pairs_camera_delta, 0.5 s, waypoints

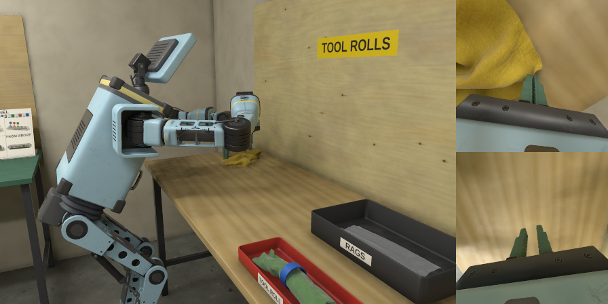R 82 -18 1569, 6 94 34, 88 -21 43, 20. L -11 24 1954, 2 97 24, -79 -13 60, 2. Base. Camera 501, -2 -97 -24

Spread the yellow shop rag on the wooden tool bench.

R: position x=+0 y=+0 z=+1 | L: position x=+0 y=-11 z=-4 rotation rx=+0.1 ry=-0.4 rz=-0.5 grip=-2 | base forward=+0 left=+0 turn_left=+0.0
